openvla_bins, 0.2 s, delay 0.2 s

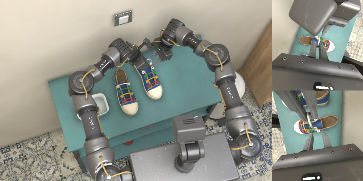R 96 -151 1927, -31 50 81, -47 -82 33, 28. L 45 -143 1870, 41 12 90, 47 82 -32, 10. Base. Camera 2674, 3 -38 -92

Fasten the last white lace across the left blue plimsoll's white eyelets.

128 128 128 128 128 128 66 128 128 128 128 128 128 0 128 128 128
